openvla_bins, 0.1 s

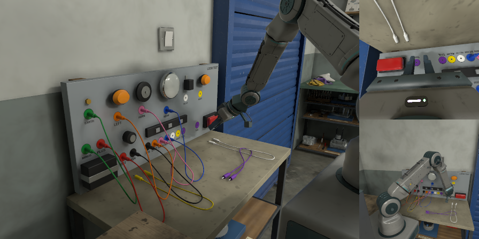R 146 28 1126, -54 55 64, -65 21 -73, 23. Base. Camera 453, 0 -96 -29

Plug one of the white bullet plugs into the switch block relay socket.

133 131 137 129 129 128 53 128 128 128
